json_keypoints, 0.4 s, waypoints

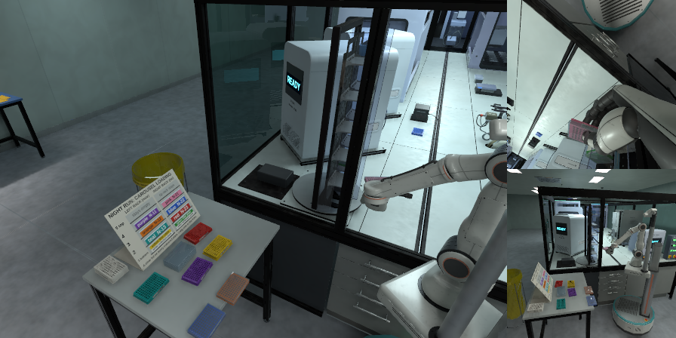R 498 -110 284, 61 -80 0, -1 0 -100, 10, tips 21 50 176, 34 81 178, 9 82 177, -15 61 80, -31 60 73. Base. Camera -278 897 1094, 77 -35 -53, -42 -91 -1
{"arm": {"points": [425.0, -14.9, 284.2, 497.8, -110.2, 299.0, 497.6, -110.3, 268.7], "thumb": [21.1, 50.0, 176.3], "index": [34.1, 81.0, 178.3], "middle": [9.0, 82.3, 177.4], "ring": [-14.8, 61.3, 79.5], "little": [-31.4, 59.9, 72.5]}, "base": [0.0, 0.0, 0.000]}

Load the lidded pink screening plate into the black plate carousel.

{"arm": {"points": [488.9, -157.6, 316.3, 596.5, -210.3, 328.5, 596.9, -210.4, 308.5], "thumb": [26.0, 77.0, 166.3], "index": [31.0, 67.2, 173.2], "middle": [8.0, 70.7, 172.3], "ring": [-15.1, 61.8, 79.1], "little": [-30.7, 59.8, 72.5]}}
